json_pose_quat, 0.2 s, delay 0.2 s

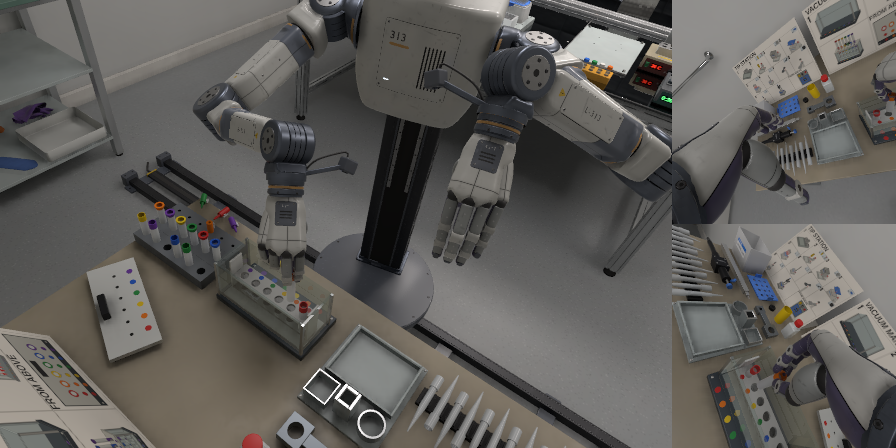R 625 -50 964, 7 3 -100, 91 41 7, 7, tips 15 34 124, 24 55 126, 6 58 125, -10 43 56, -22 42 51. L 565 175 1131, 0 0 -100, -100 0 0, 96, tips 15 12 123, 21 -106 124, 4 -106 125, -13 -107 122, -28 -104 102. Camera 1085 157 1593, -68 -20 -71, -37 92 9
{"right": {"position": [0.625, -0.050, 0.964], "rotation": [0.019, 0.544, 0.838, 0.031], "gripper": 0.007, "thumb": [0.015, 0.034, 0.124], "index": [0.024, 0.055, 0.126], "middle": [0.006, 0.058, 0.125], "ring": [-0.010, 0.043, 0.056], "little": [-0.022, 0.042, 0.051]}, "left": {"position": [0.565, 0.175, 1.131], "rotation": [0.000, 0.707, -0.707, 0.001], "gripper": 0.096, "thumb": [0.015, 0.012, 0.123], "index": [0.021, -0.106, 0.124], "middle": [0.004, -0.106, 0.125], "ring": [-0.013, -0.107, 0.122], "little": [-0.028, -0.104, 0.102]}}

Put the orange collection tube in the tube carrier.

{"right": {"position": [0.625, -0.049, 0.948], "rotation": [0.020, 0.544, 0.838, 0.034], "gripper": 0.000, "thumb": [0.016, 0.046, 0.120], "index": [0.023, 0.049, 0.124], "middle": [0.006, 0.052, 0.122], "ring": [-0.011, 0.044, 0.055], "little": [-0.021, 0.041, 0.051]}, "left": {"position": [0.565, 0.174, 1.131]}}
